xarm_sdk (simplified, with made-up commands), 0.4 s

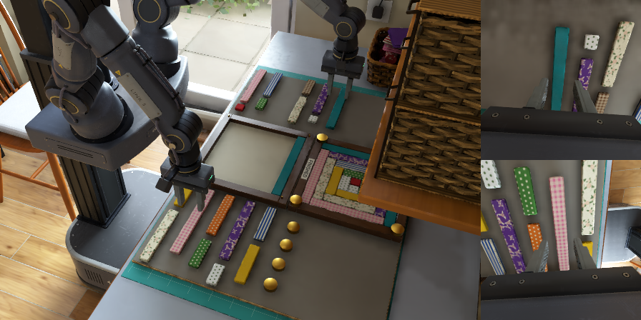R 391 -289 827, 0 0 -100, -100 0 0, 41. L 611 253 828, 0 -1 -100, -100 0 0, 40. Camera 785 -948 1716, -27 66 -70, 93 37 -1
right.set_servo_cartesian([391.1, -288.5, 827.2, -179.9, 0.1, -89.8])
right.set_gripper_position(313)
left.set_servo_cartesian([610.5, 253.1, 827.9, 179.9, -0.3, -90.1])
left.set_gripper_position(313)

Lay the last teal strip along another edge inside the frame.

left.set_servo_cartesian([614.1, 272.1, 827.9, 180.0, -0.1, -90.1])
